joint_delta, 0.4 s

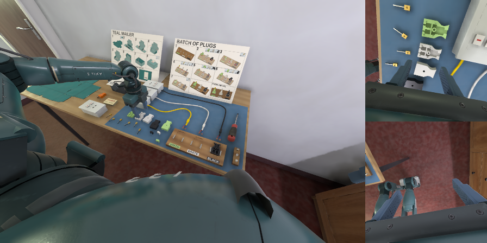R joints -6 111 12 126 110 -82 38, 328 -350 200, 0 0 -100, 0 -100 0, 110. L joints 104 70 -120 100 -88 73 -62, 433 396 54, 0 0 -100, 100 -1 0, 60. Torso joints 356. Base. Head 23 49. Camera 101 31 481, 61 26 -75, 39 -92 0

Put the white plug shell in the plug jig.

R502501501499502498499500 L499520496445509499426500 T499 E500500
